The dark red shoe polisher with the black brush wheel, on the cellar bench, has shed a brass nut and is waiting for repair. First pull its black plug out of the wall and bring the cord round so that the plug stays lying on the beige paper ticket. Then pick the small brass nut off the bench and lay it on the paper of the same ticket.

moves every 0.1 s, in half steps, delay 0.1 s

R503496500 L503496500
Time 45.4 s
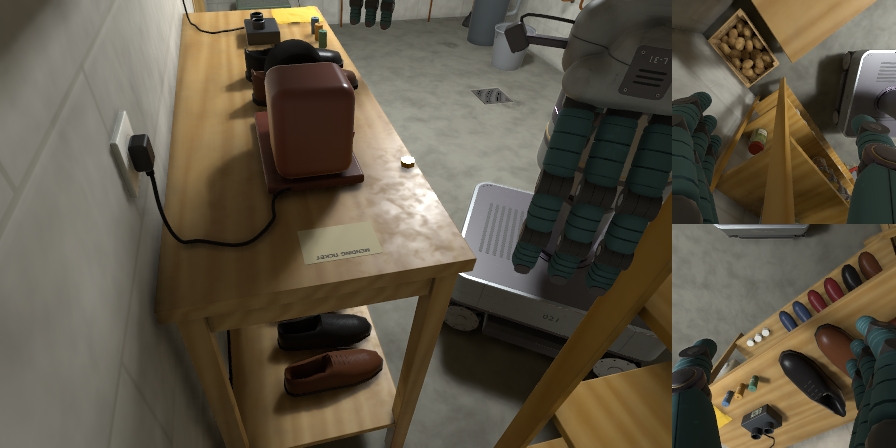C543 R530577536499600500461500408202t500381732i537616735m500616735r463616735e624442575 L569581351499600500539500592202t500620732i537383734m500383734r463383734e635422408

Li500497499r500497499
R503496500 L503496500i500483493r500483493
Li500472487r500472487
Li500463478r500463478
hold
Li500481485r500481485
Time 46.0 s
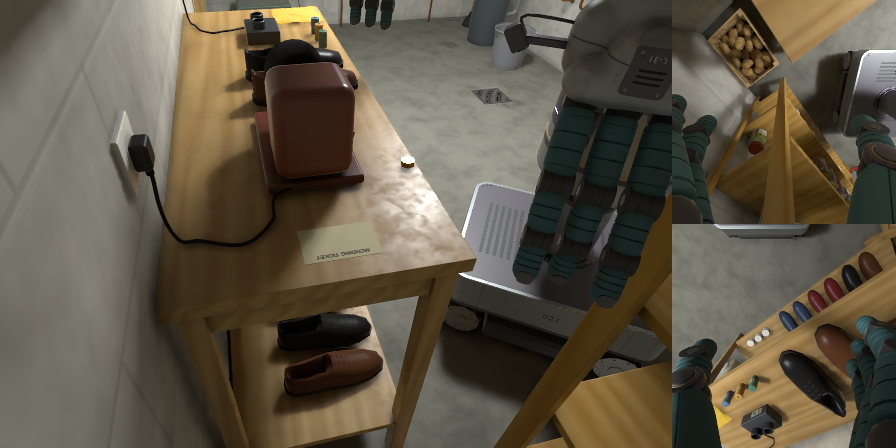C543 R531577536499600500461500408202t500381732i537616735m500616735r463616735e624442574 L569581351500600500539500592202t500620732i537350718m500383734r463350718e635423408

Li500490492r500490492
hold
Lt500499500m500501500
L492496503500496503500t500494500m500506500
L475494504499492506500t500489500m500512500
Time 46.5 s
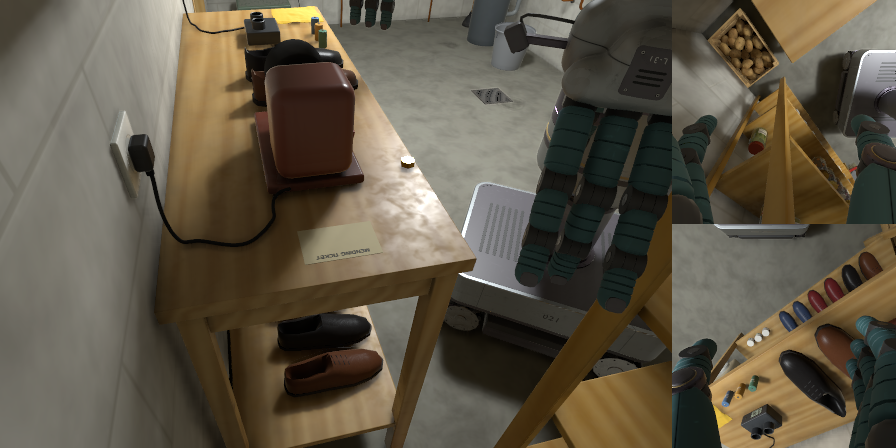C543 R531577536499600500461500408202t500381732i537616735m500616735r463616735e624442574 L569581351500600500539500592202t500619732i537335706m500384735r463335706e635423408

L449492506499484508500t500489500m500512500
L424492505500478513500t500490500m500511500
L403492508500472517500t500493500m500511500
L392490509502468519500t500494500m500511500
L386488511500466520500t500494499m500511499
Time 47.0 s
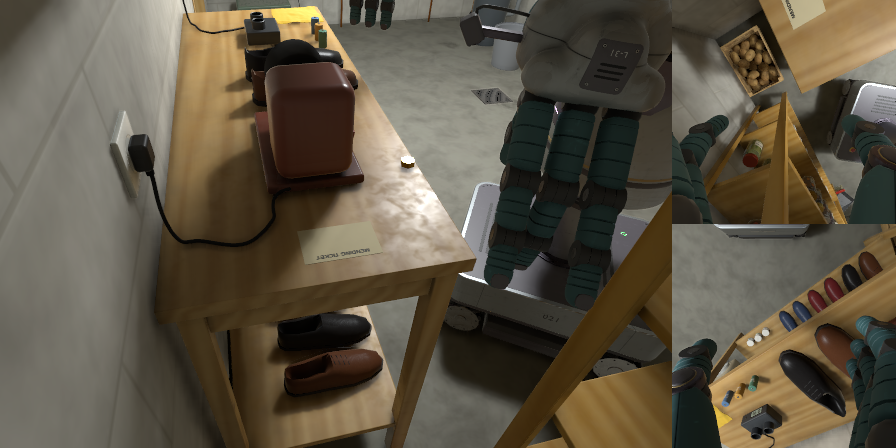C543 R530577536499600500461500408202t500381732i537616735m500616735r463616735e624442574 L552580352490600499521503598172t500604733i537336707m500403735r463336707e631424407

L383488510498466521500t500493499m500511500
L384490512498468521500t500492499m500512500
L384490512498468524500t500491500m500513500
L384490512498470527500t500491500m500512500
L386490515498474527500t500491500m500512500
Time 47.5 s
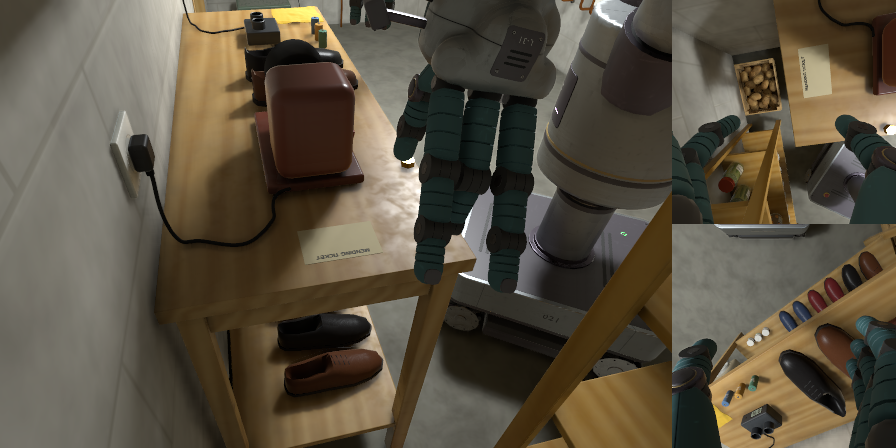C543 R530577536499600500461500408202t500381732i537616735m500616735r463616735e624442574 L522578354476597495491503600142t500593732i537336707m500422734r463336707e622428406

L386488518496478528500t500491500m500512500
L386488521494482529500t500490500m500512500
L387488522494484532500t500490500m500512500
L388488524492488533500t500489500m500512500
L389490525494492535500t500489500m500512500
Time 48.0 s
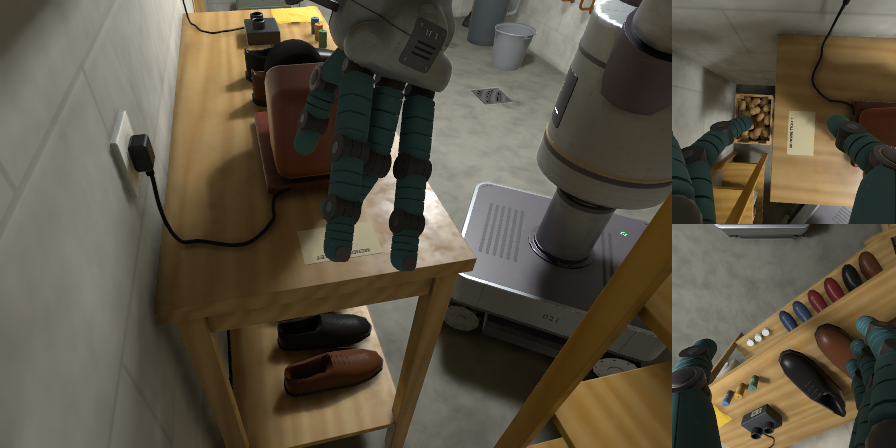C543 R530577536499600500461500408202t500381732i537616735m500616735r463616735e624442574 L492576358458590487472501596111t500580732i537336707m500440734r463336707e613432407

L389490528492496536500t500490500m500512495
L390492530490498537500t500490500m500512488
L391492534489502538500t500488500m500511481
L397492532488504537500t500488500m500504490
L406492531488504534500t500488500m500503490e446540501
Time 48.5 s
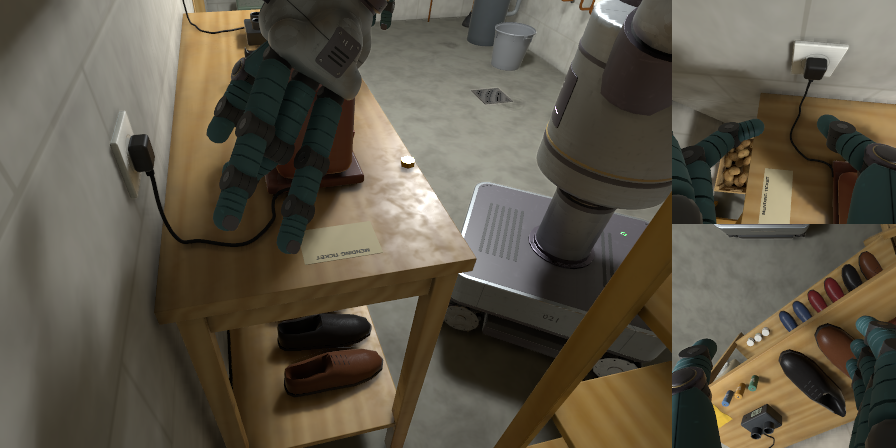C543 R530577536499600500461500408202t500381732i537616735m500616735r463616735e624441574 L462574365435573480470500595075t500564732i537336707m500460719r463336707e601437410

L423492528492504529500t500488497m500503493e453536500
L449494518494504522500t500488490e463530500
L473492510496504515500t500488485e476522495
Lt500489481e486514495
L500494500498500504500t500495490
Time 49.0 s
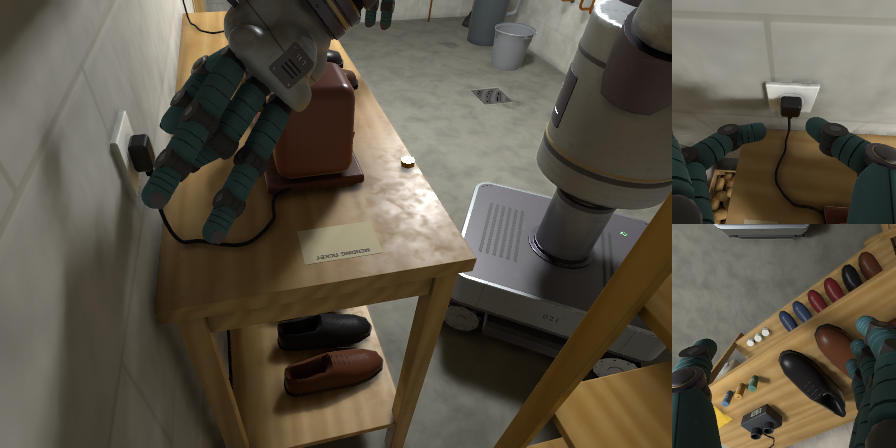C543 R530577536499600500461500408202t500381732i537616735m500616735r463616735e624441574 L447573370423560478473500596053t500545721i537336707m500464711r463336707e592444411

Lt500499494
Lt500500496
L501496502t500500502i500501500m500502499r500501500
L494504502500500497500t500501503i500501500m500499500r500501500
L482512503501500494500t500500501i500500499m500501500r500500499
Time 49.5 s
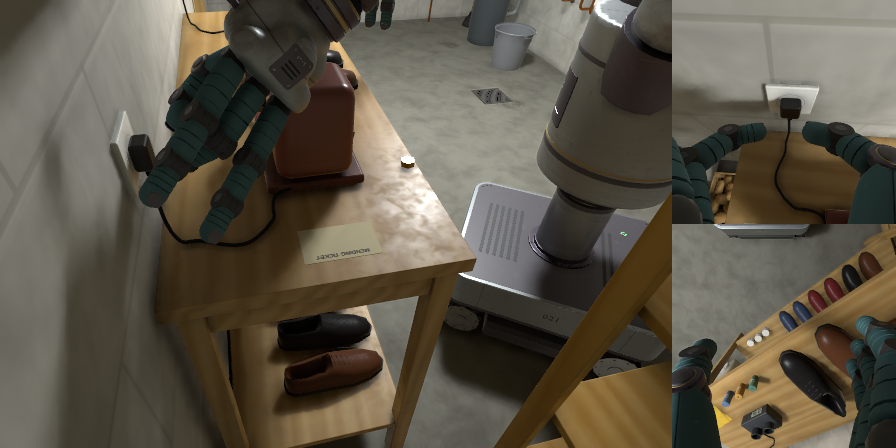C543 R531577536499600500461500408202t500381732i537616735m500616735r463616735e624441575 L446573370422559478472500596048t500540710i537337708m500464710r463337708e592444412

L472520503503500490500t500499496i500498499m500499500r500498499
L468520504503500490500t500499496
L470512500m500499500
L473506498
L476500495500500500500
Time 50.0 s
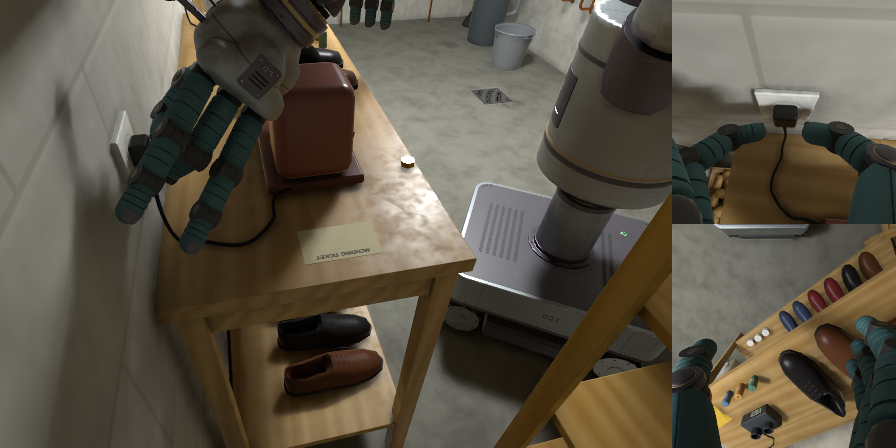C543 R530577536499600500461500408202t500381732i537616735m500616735r463616735e624441574 L439579370426564479473500596048t500540708i537335706m500463710r463335706e585449412

L479498496
hold
hold
hold
hold
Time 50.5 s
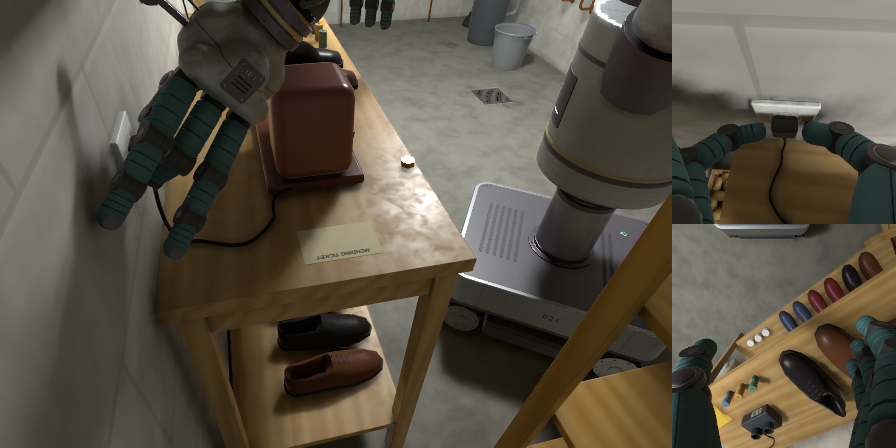C543 R531577536499600500461500408202t500381732i537616735m500616735r463616735e624441575 L435579369427565479473500596048t500540708i537335706m500463710r463335706e583452412

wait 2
L503494500
L504490502
hold
L504492502
hold
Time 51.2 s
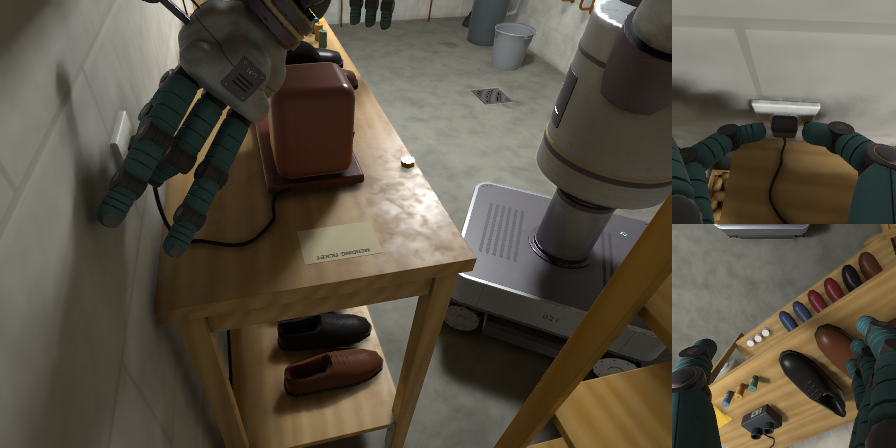C543 R531577536499600500461500408202t500381732i537616735m500616735r463616735e624441574 L435579369426564479473500596048t500540708i537335706m500463710r463335706e583452412

hold
Lt500496500m500505500
Lt500495500
hold
Lt500496500m500505500
Lt500497500m500505500
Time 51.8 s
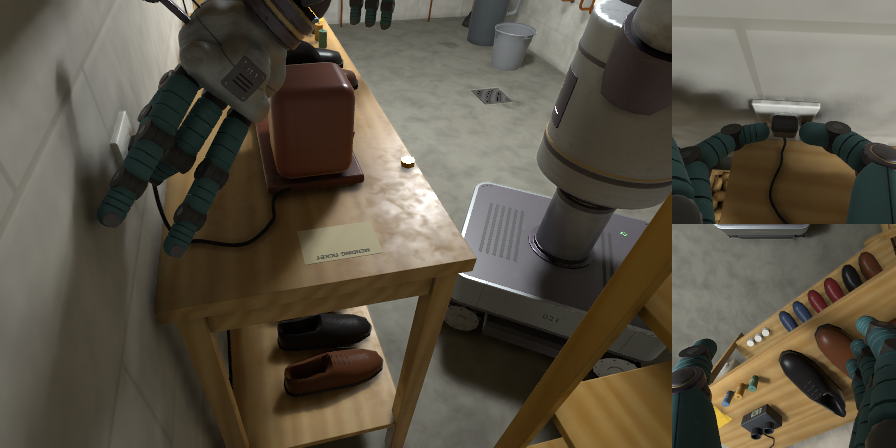C543 R531577536499600500461500408202t500381732i537616735m500616735r463616735e624441574 L435579369426564479473500596039t500535708i537335706m500468710r463335706e583452412

Lt500497500m500505500
Lt500497500m500500501
Lt500500499m500502499
Lt500495497i500504503m500510495r500504503
Lt500491495i500509507m500518491r500509507
L504494502t500488494i500510508m500521490r500510508
L514494505i500510508r500510508
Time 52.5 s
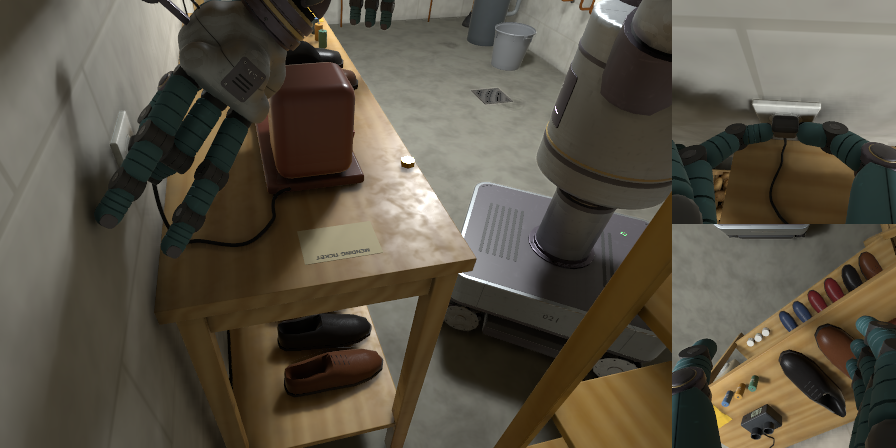C543 R530577536499600500461500408202t500381732i537616735m500616735r463616735e624441574 L435579369426564479473500596030t500532707i537342711m500473709r463342711e583452412

L520494507t500487494i500510507m500521490r500510507
L526494508i500510507r500510507
L533494510t500485493i500511507m500522489r500511507
L541494512i500511507r500511507
R504496502 L543494510t500486493i500511506r500511506
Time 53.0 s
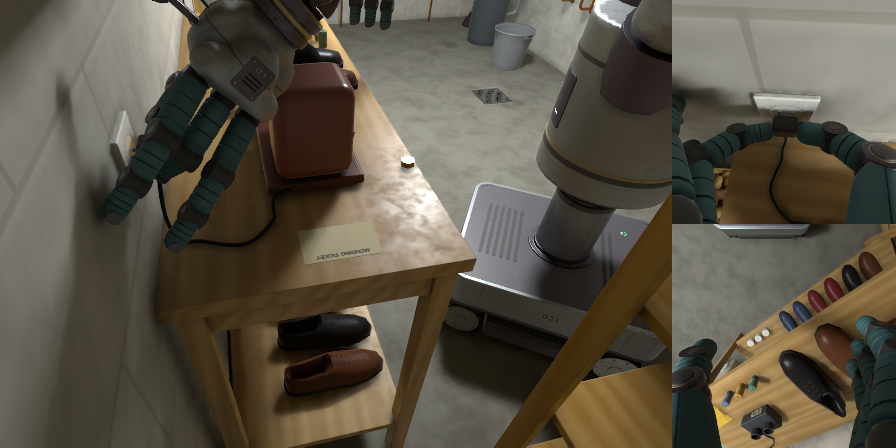C543 R530577536500600500461500408202t500381732i537616735m500616735r463616735e624441575 L439579370426564479472500596029t500531708i537356722m500474710r463358723e584450412

L536494508i500511506r500511506
L525496504i500511506r500511506
L514496502i500510505r500510505
hold
hold
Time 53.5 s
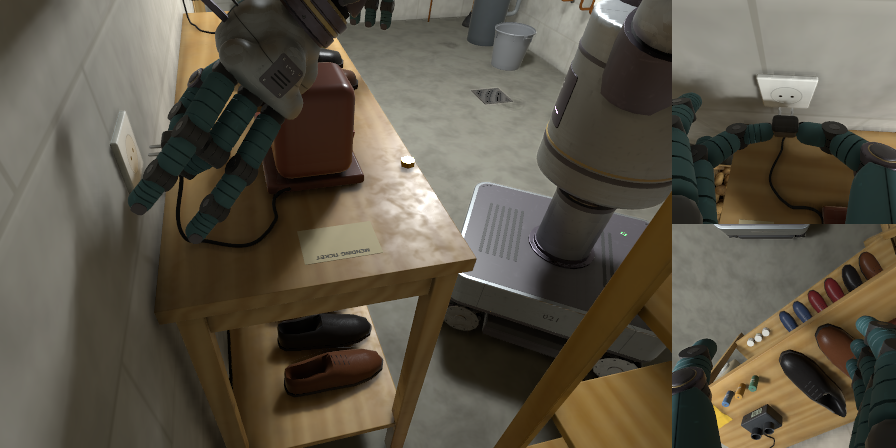C543 R530577536499600500461500408202t500381732i537616735m500616735r463616735e624442575 L445579371426564479473500596029t500531708i537373731m500474710r463374732e588446412

hold
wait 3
L502494503
hold
hold
hold
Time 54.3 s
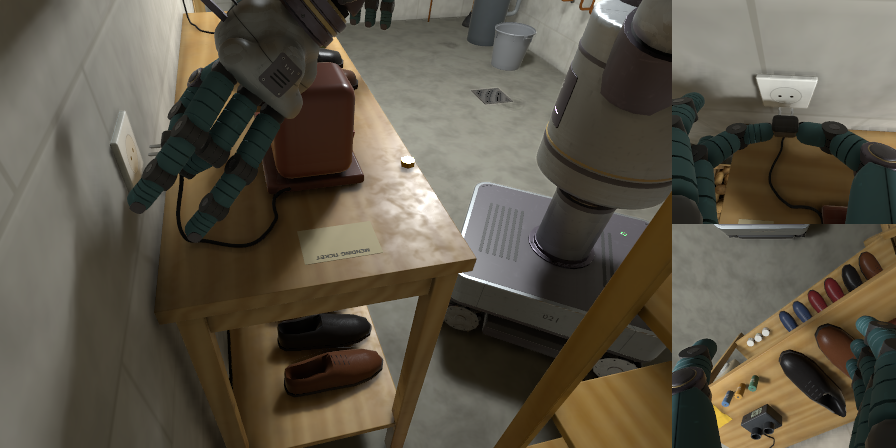C543 R530577536499600500461500408202t500381732i537616735m500616735r463616735e624442575 L445579371426564479473500596029t500531708i537374731m500474710r463376732e588446412

L515504494498500504500
L530514487498502507500t500488494i500502501m500520490
L552530476497504510500t500489495m500518491
R504496499 L564540475498506514500t500490496m500517492
L575552476498508514500m500516492
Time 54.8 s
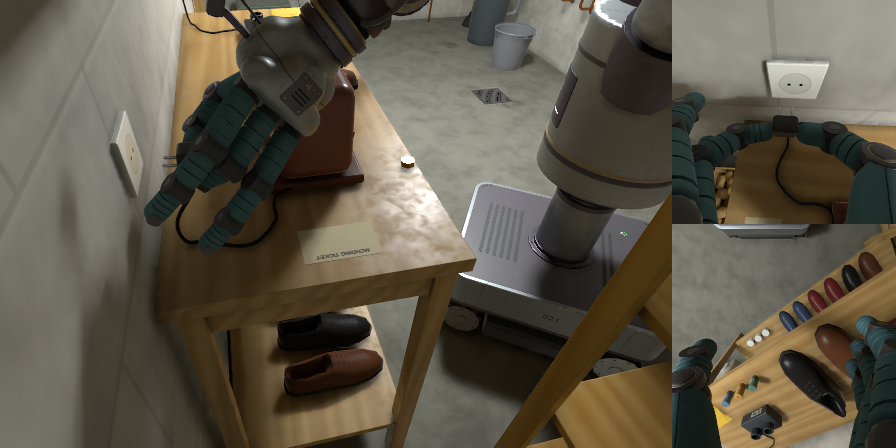C543 R530577536499600500461500408202t500381732i537616735m500616735r463616735e624442575 L451583368423560479474501596029t500531708i537376732m500474710r463376732e590447408

L578556484500510513500t500491496
L578556491500508510500m500515493
L576556498500508507500
L573558508501508502500
L573558510502508499500
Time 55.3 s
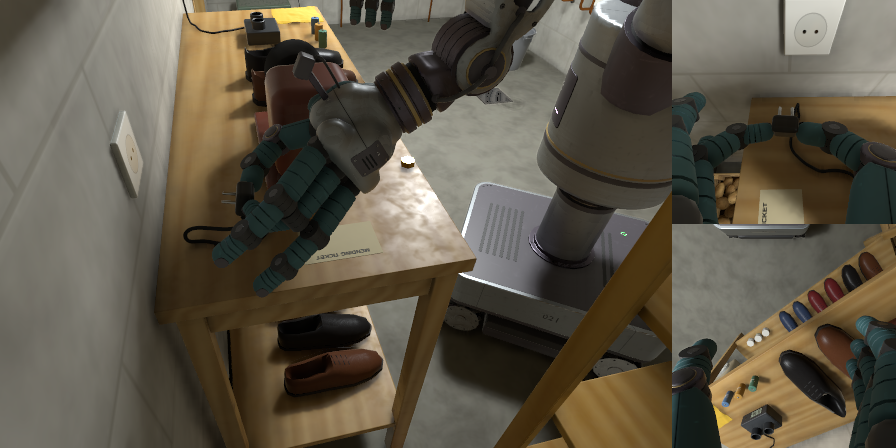C543 R531577536499600500461500408202t500381732i537616735m500616735r463616735e624442575 L469597365416552483480501598030t500531708i537376732m500474711r463376732e594452395

L568554514500506497500t500492496
R502496503 L564548512502506496500
L550538510502504493500
L540528507502504493500
L532520506500504493500
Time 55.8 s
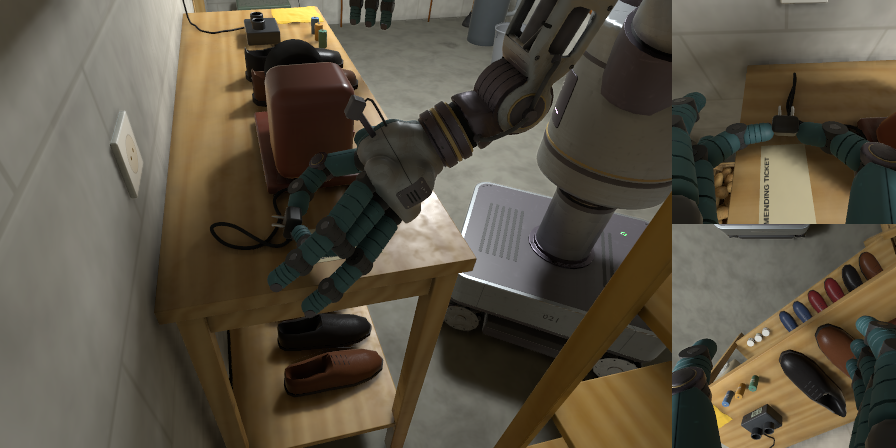C543 R531577536499600500461500408202t500381732i537616735m500616735r463616735e624442575 L484609368417554487484500599030t500532708i537376732m500474711r463376732e595457389

R503498500 L532520506501504492500
L530520507503502490500
L530518507503502490500
L529516506500502490500
L526512505501502492500
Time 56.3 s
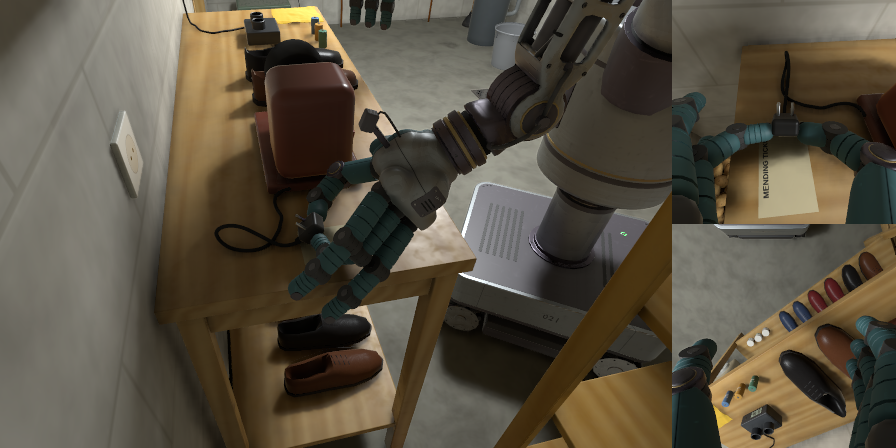C543 R530577536499600500461500408202t500381732i537616735m500616735r463616735e624442575 L491615369420559490487500599030t500532708i537376732m500474711r463376732e595458388

L516506505501502494500
R503496500
L503498500
hold
hold
hold
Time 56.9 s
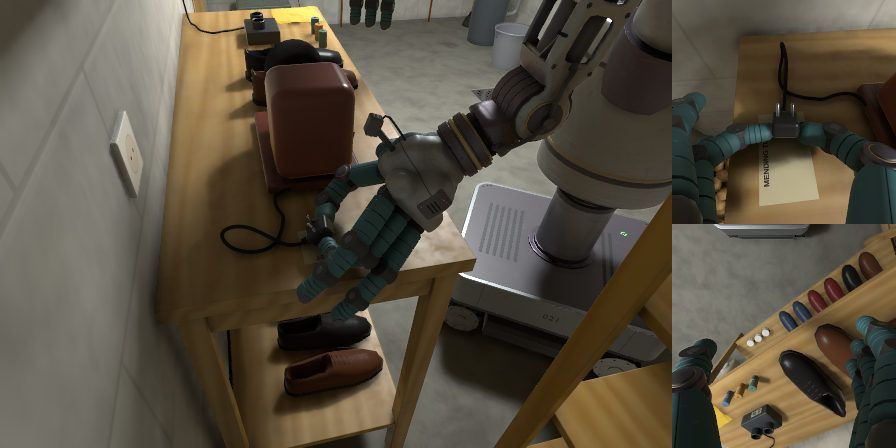C543 R531577536499600500461500408202t500381732i537616735m500616735r463616735e624442575 L493617370421561490488500599030t500532708i537376732m500474711r463376732e596458387

hold
hold
Lt500495498m500509496
Lt500499500m500502500
Lt500501500m500499500
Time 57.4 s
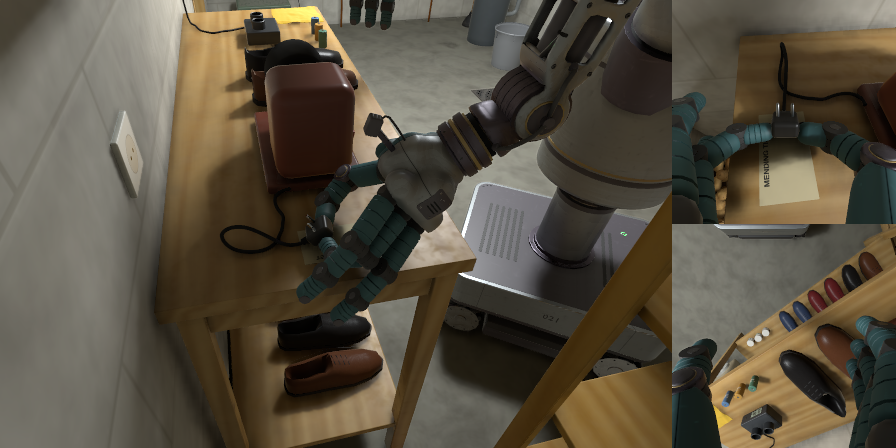C543 R531577536499600500461500408202t500381732i537616735m500616735r463616735e624442574 L493617370421561490488500599030t500532708i537376732m500474711r463376732e596458387

Lt500502500m500499500
L501494502t500502499m500499499
Lt500503499m500498499
Lt500507501i500487494m500492499r500487493
Lt500507503i500474486m500491500r500478488
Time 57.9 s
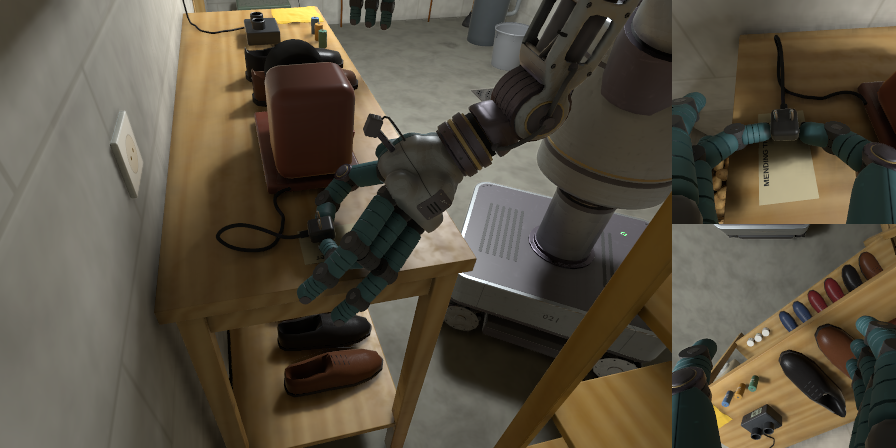C543 R530577536499600500461500408202t500381732i537616735m500616735r463616735e624442575 L494617370422561490488500599036t500535708i537376732m500471711r463376732e596458387

Lt500504502i500474485m500494500r500478487
Lt500500499i500479486r500479486
L503492500500498497500t500499498i500484488r500483488
L507480502501494494500i500489491r500487490
L510464503502490489500i500493494r500491493
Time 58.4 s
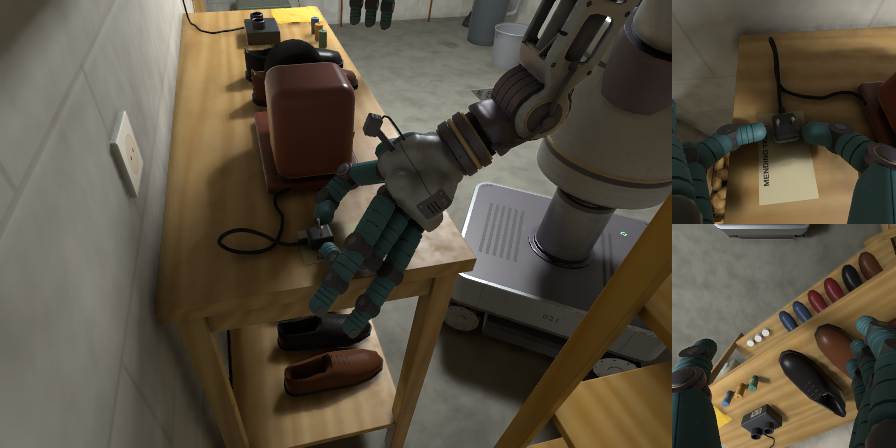C543 R530577536499600500461500408202t500381732i537616735m500616735r463616735e624442575 L494617370422562490487500599049t500540708i537343713m500463711r463345714e596457388

L515448504502486483500
L522442503503482478500
L540454507504484472500
L557474510508488467500
L573494508510492463500
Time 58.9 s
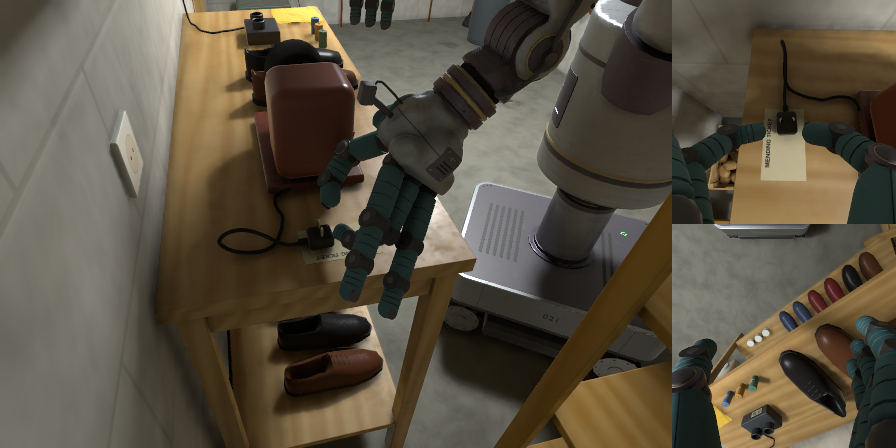C543 R531577536500600500461500408202t500381732i537616735m500616735r463616735e624442574 L499607370434573484476500597048t500540708i537336707m500463711r463336707e603443398

L578504507511494462500
L582508509511494462500
L578506514511492462500
L574504525512490463500
L568502537512484466500e482492536
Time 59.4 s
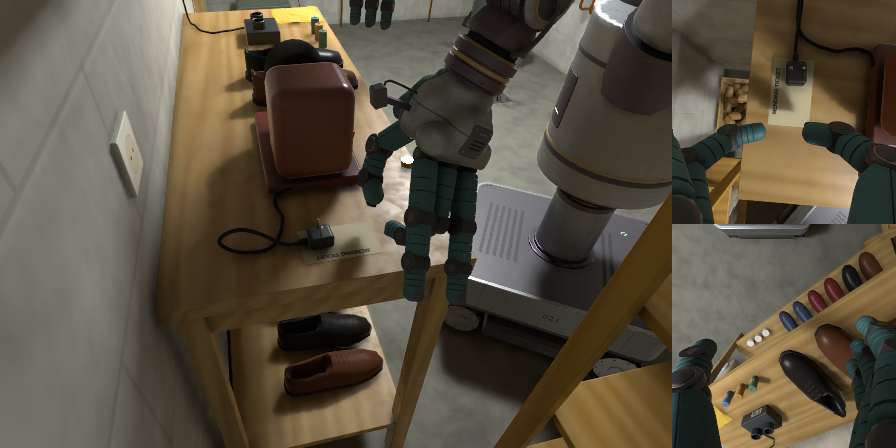C543 R531577536499600500461500408202t500381732i537616735m500616735r463616735e624442574 L518609373460591488469499595048t500540708i537336707m500463711r463336707e609435404

L562502549510480470500e478494541
L552500563508474474500e476494545
L543498578509470478500e474492549
L536496588508466481500e474492552
L528496597508464484500e472494553
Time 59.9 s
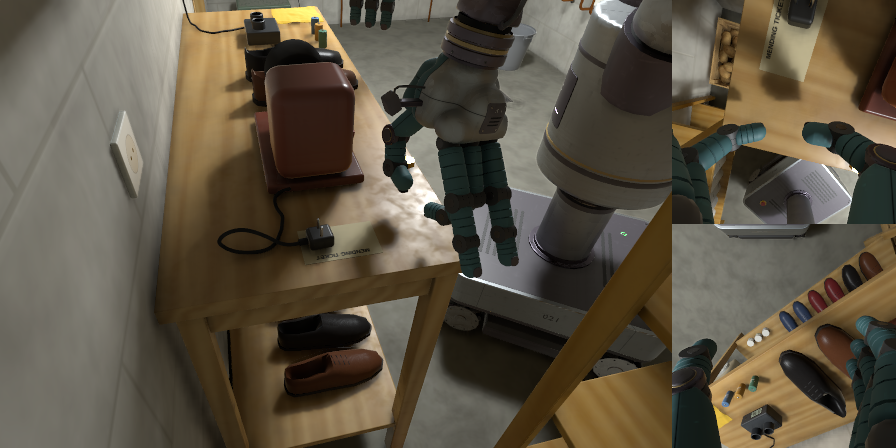C543 R531577536499600500461500408202t500381732i537616735m500616735r463616735e624442574 L533611386483598492450498587049t500540708i537336707m500463711r463336707e607432414

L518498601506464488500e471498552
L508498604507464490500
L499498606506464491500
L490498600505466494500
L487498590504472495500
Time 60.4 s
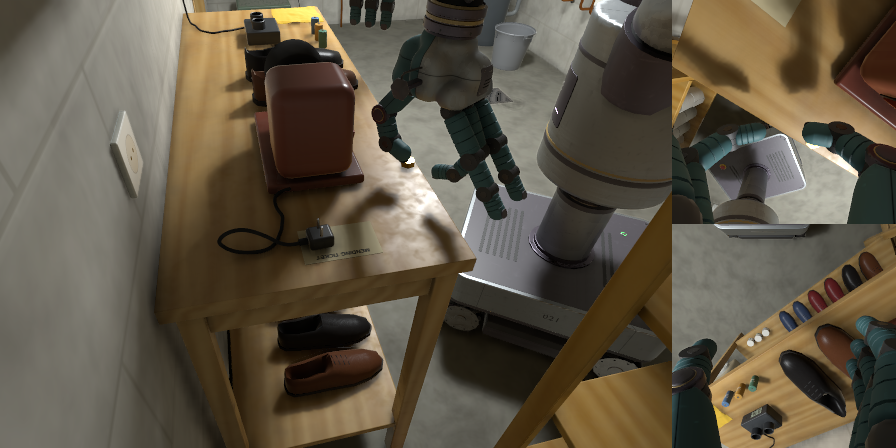C543 R531577536499600500461500408202t500381732i537616735m500616735r463616735e624442574 L537611411495600495425499566049t500540708i537336707m500463711r463336707e602430427

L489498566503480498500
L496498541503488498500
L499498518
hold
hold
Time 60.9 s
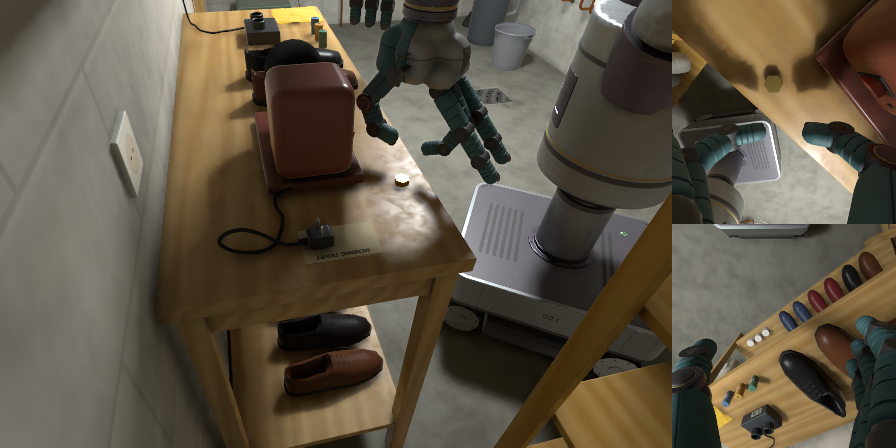C543 R531577536499600500461500408202t500381732i537616735m500616735r463616735e624442574 L534611426499600496415501552049t500540708i537336707m500463711r463336707e597431436

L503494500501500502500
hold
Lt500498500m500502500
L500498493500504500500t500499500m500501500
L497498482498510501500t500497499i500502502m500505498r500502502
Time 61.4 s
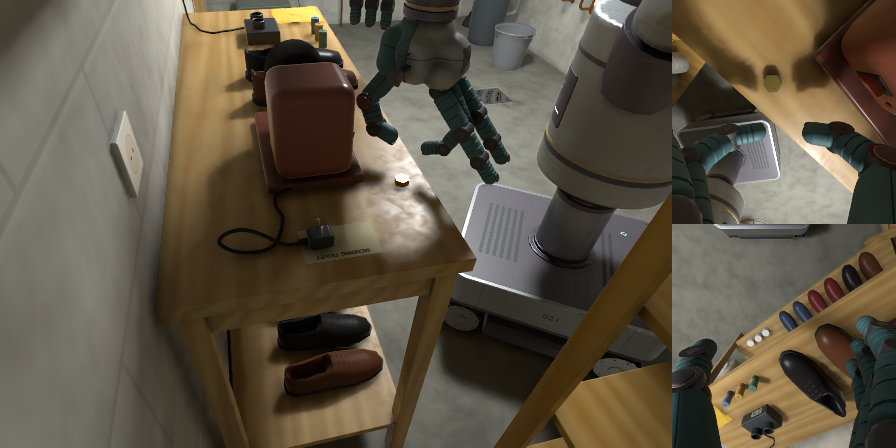C543 R531577536499600500461500408202t500381732i537616735m500616735r463616735e624442574 L534611426498600497415500552048t500539708i537336707m500463711r463336707e598431435

L493498468498518501500t500497500i500500499m500503500r500500499
L491498454497524502500t500498499i500501500m500503499r500501500
L488498447498526504500t500499500i500498498m500500501r500499499
L487500450498526504500t500499500i500499499m500502500
L490502460498520501500t500496499i500506505m500506498r500498498
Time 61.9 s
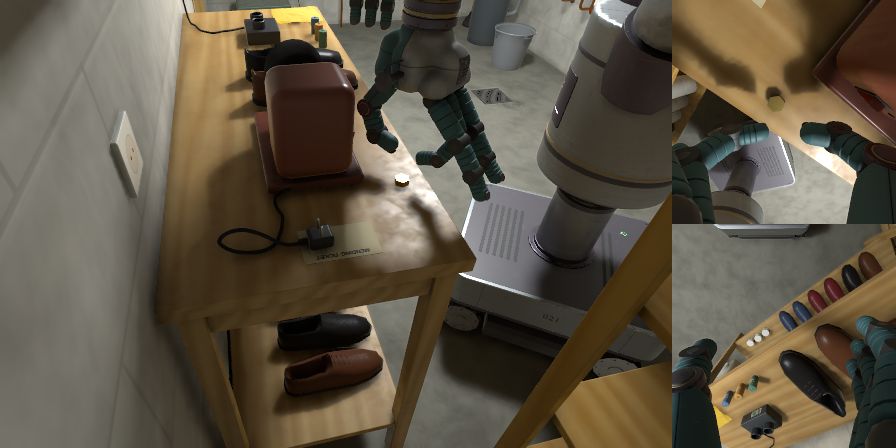C543 R530577536499600500461500408202t500381732i537616735m500616735r463616735e624442574 L532612417496600496424500565041t500537707i537337707m500467710r463342712e597432431

L495506476498512501500t500500501i500500501m500500501r500495496
L499514488498506501500t500497499i500502502m500503499r500497498
L502518496t500500501i500496497m500498502r500494494
L503522500m500499501
L503522500i500498498m500498501
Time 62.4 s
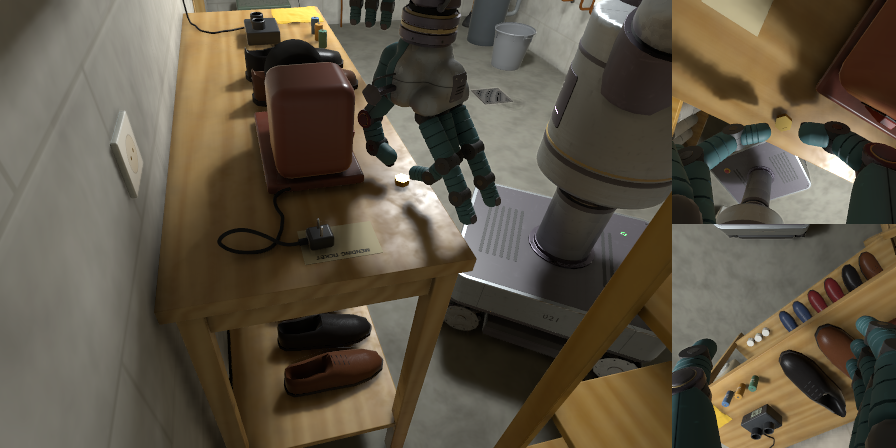C543 R531577536499600500461500408202t500381732i537616735m500616735r463616735e624442574 L530615411495600496432500574036t500534707i537338708m500470710r463339709e595435427

L503522500
L503520500
L504512502
hold
hold
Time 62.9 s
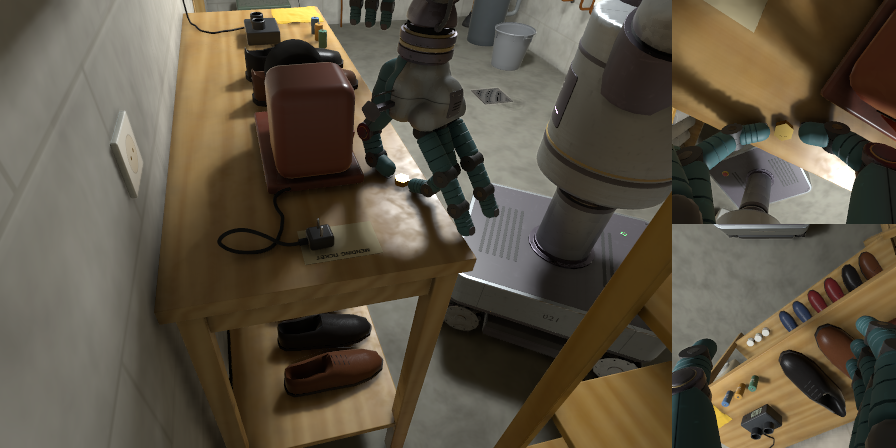C543 R530577536499600500461500408202t500381732i537616735m500616735r463616735e624442574 L530621411495600495432500573038t500534708i537336706m500468710r463336706e591438427

hold
hold
L503498500t500495500m500504500
L503500500m500505500
Lt500495500
Lt500497500m500504500
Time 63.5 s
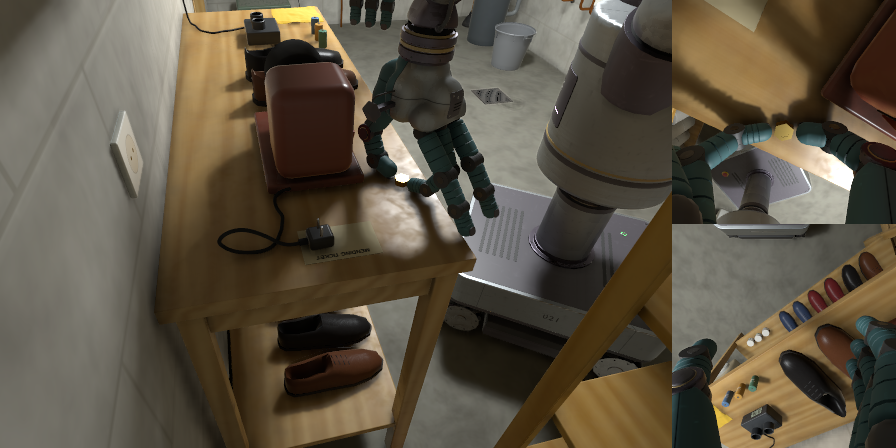C543 R531577536499600500461500408202t500381732i537616735m500616735r463616735e624442574 L530621411495600495432500573030t500531707i537336706m500472710r463336706e591438427

Lm500504501
Lt500498500m500504500
Lt500497500m500504500
Lt500501500m500500501
Lt500500499i500503503m500502499r500503503
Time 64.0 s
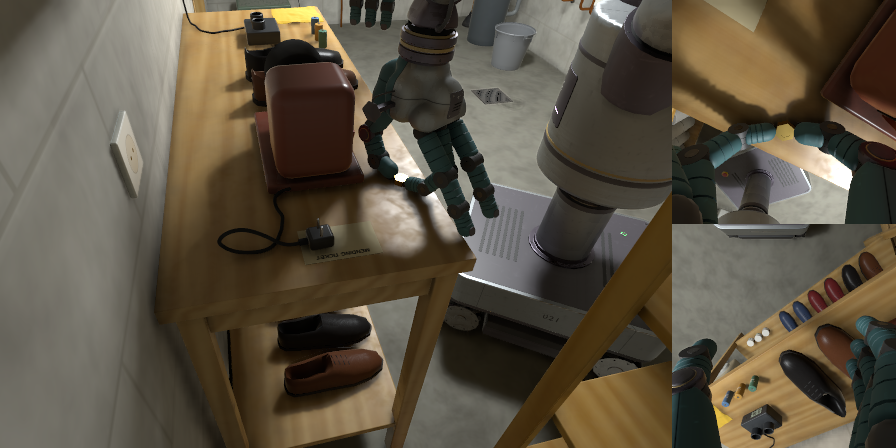C543 R531577536499600500461500408202t500381732i537616735m500616735r463616735e624442574 L530621411495600495432500573024t500528708i537336706m500476710r463336706e591438427

Lt500499499i500510508m500503498r500508507
Li500510508r500510508
Lt500498500i500510508m500503499r500510508
Li500510507r500510508
L503496500i500510507r500510507
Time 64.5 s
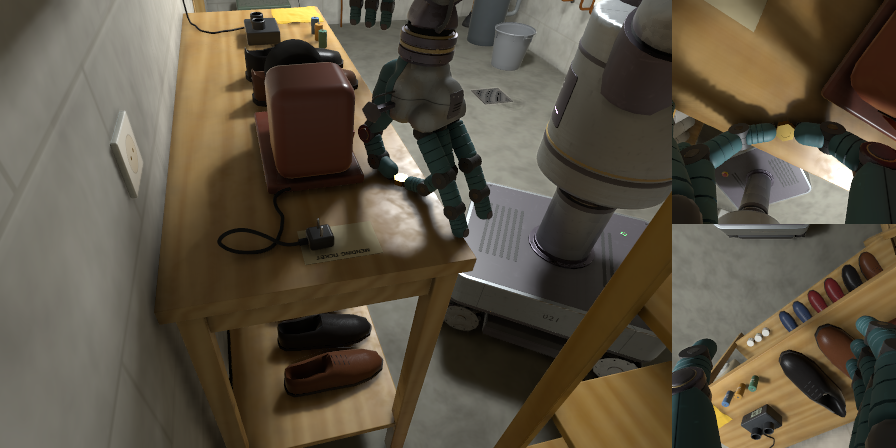C543 R531577536499600500461500408202t500381732i537616735m500616735r463616735e624442574 L530621411495600495432500573023t500529707i537345714m500477709r463347715e590438427

L503490500t500498500i500510507r500511507
L503482500i500511507m500504499r500511507
L506468495t500497499i500511507r500511506e524488485
L513456490i500511507r500510506e533482480
L515452486i500510506
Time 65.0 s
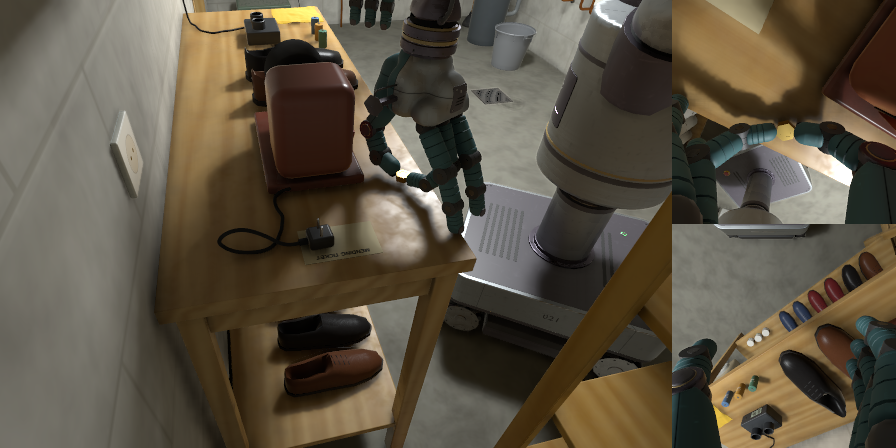C543 R530577536499600500461500408202t500381732i537616735m500616735r463616735e624442574 L531617410495600495432500573022t500528707i537359723m500478710r463364726e593436427

L515454486i500509505
L510464490
L508474494
hold
L503492500
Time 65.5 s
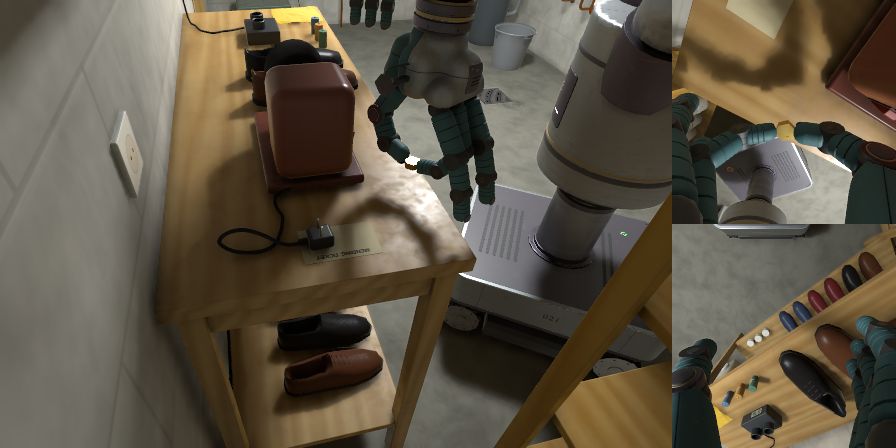C543 R531577536499600500461500408202t500381732i537616735m500616735r463616735e624442574 L533609407495600495432500573022t500528707i537368729m500478710r463368729e602431424

hold
hold
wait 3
L501498502
hold
hold
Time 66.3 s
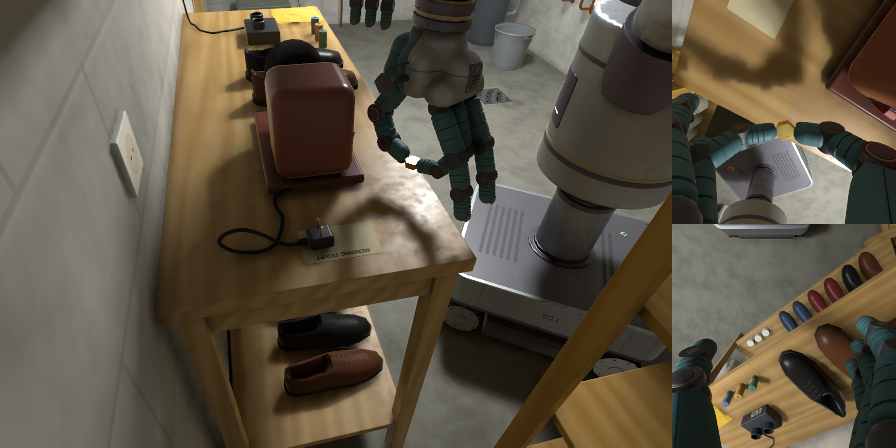C543 R531577536499600500461500408202t500381732i537616735m500616735r463616735e624442574 L533609407495600495432500573022t500528708i537369729m500478710r463368729e602431424

hold
L504498485498504501500
L506502465498510504500
L506506438496518505500
L503506418496522508500
L490504403496522508500
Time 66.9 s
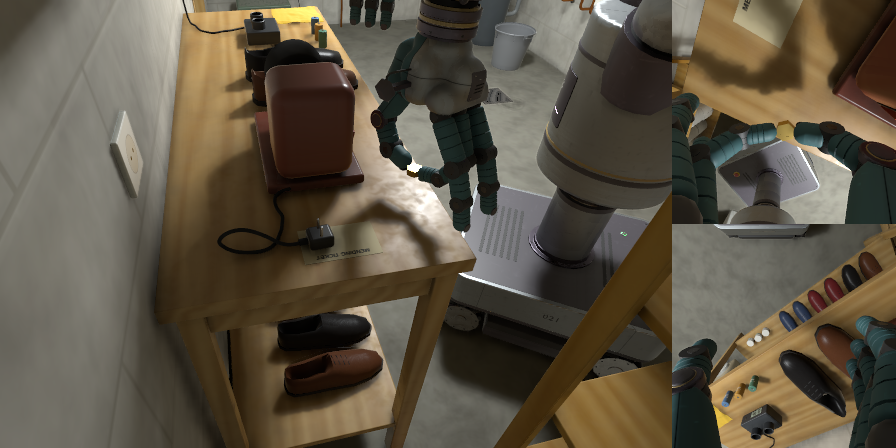C543 R530577536499600500461500408202t500381732i537616735m500616735r463616735e624442574 L533610401493600494437500578022t500528708i537369729m500478710r463368729e602432422

L474502399496518508500
L448502411497508502500
L429500428500496497500
L414500449504488495500
L416500461504484495500
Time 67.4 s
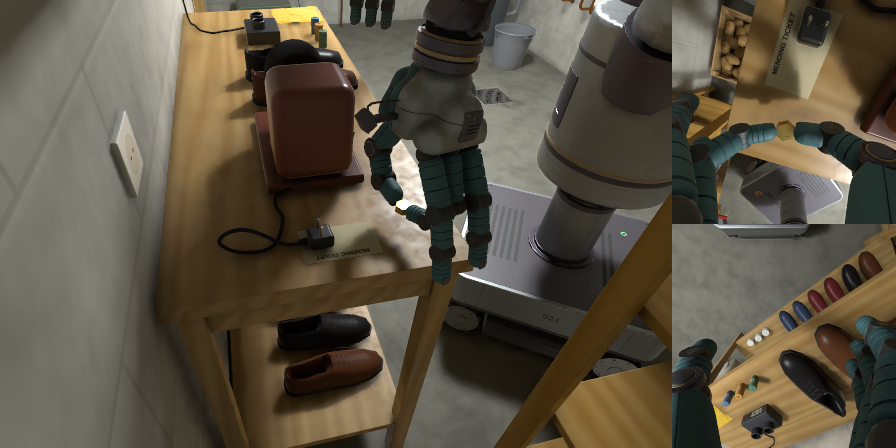C543 R531577536499600500461500408202t500381732i537616735m500616735r463616735e624442574 L524612378490599494446500584022t500528707i537369729m500478710r463368729e598439412

R504496502 L436508475502488496500
L460512487499492498500e460540493
L484520495498496501500e474530492
L493522498
R503496500 L497526500
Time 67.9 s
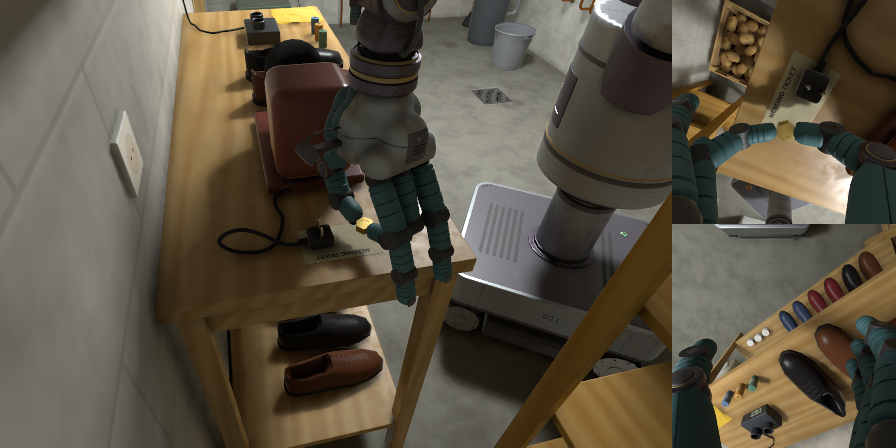C543 R531577536499600500461500408202t500381732i537616735m500616735r463616735e624441575 L510615372496600496439500579022t500528707i537369729m500478710r463368729e587450409

L500524503
L502514503
L503502500
hold
hold
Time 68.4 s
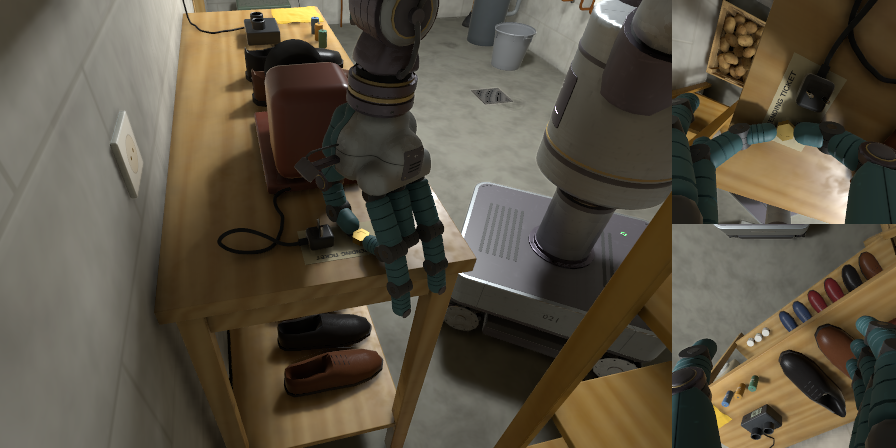C543 R530577536499600500461500408202t500381732i537616735m500616735r463616735e624442574 L509620372495600496439500579022t500528707i537369729m500478710r463368729e584453409

hold
Lt500498500m500502500
Lt500500499m500501500
Lt500501500m500499500
Lt500502500m500498500
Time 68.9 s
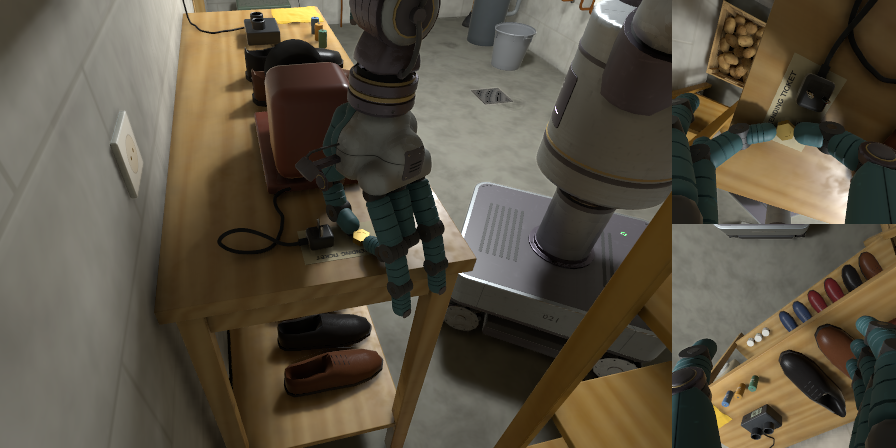C543 R530577536499600500461500408202t500381732i537616735m500616735r463616735e624442574 L509620372494600496439500579023t500528708i537369729m500477711r463368729e584452409

Lt500503500m500498499
Lt500503500m500497500
Lt500508500i500486492m500491500r500487492
Lt500508500i500479487m500490500r500478486
Li500479486m500492500r500479486
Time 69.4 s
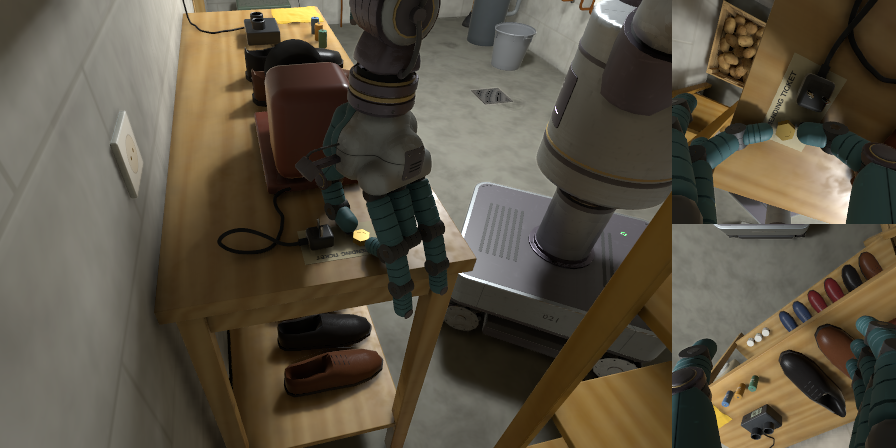C543 R530577536499600500461500408202t500381732i537616735m500616735r463616735e624442574 L509620372494600496439500579035t500534707i537361725m500470710r463362725e584452409

Li500483487r500482487
L501488502i500487490r500488490
L501472502r500492493
L504446502i500495496r500495496
L508422501
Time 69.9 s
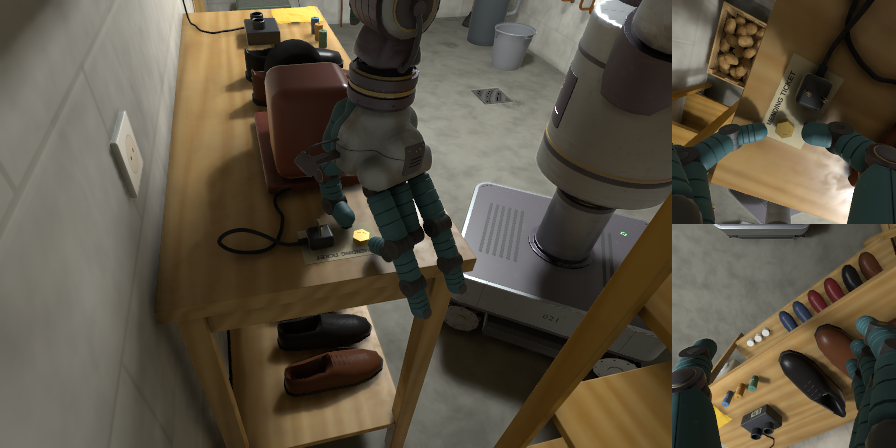C543 R530577536499600500461500408202t500381732i537616735m500616735r463616735e624442574 L509618372494600496439500579046t500539707i537337708m500465710r463338708e585451409

L517406502
L530396503
L541398504
L546406505
L544426505
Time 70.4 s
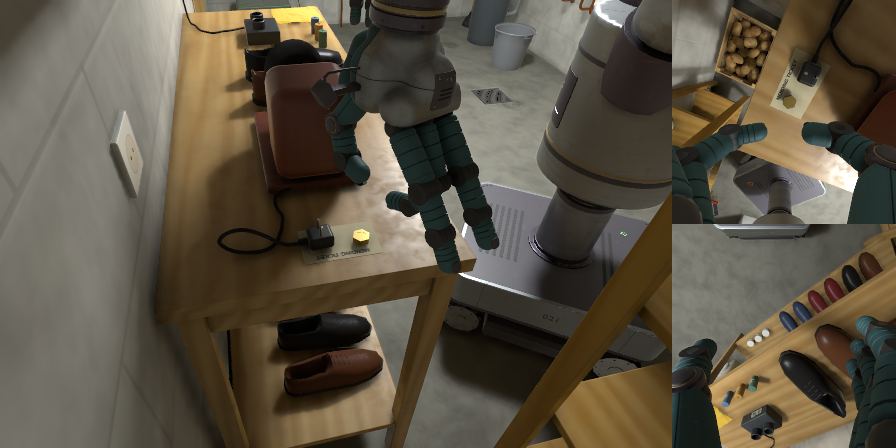C543 R531577536500600500461500408202t500381732i537616735m500616735r463616735e624442574 L515595372493600495439500579046t500539707i537336707m500465710r463336707e599438412

L531446504
R501498502 L520468503
hold
hold
hold
